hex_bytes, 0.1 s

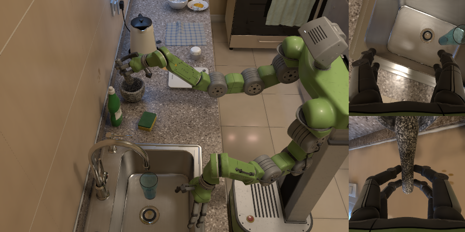R -251 1011 1252, -80 49 36, -39 5 -92, 19, tips 19 -16 145, 18 19 146, -18 19 145, -18 -16 145. L 51 1141 587, -39 91 -12, -30 0 95, 126, tips 18 74 147, 18 -74 147, -18 -74 147, -18 74 147. Camera 2112, 0 74 68, 100 0 0

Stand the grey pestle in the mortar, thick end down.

838808822800800800F6D800800800800800800800800800800800800800800800800800800000800800800800800800800800800800800800
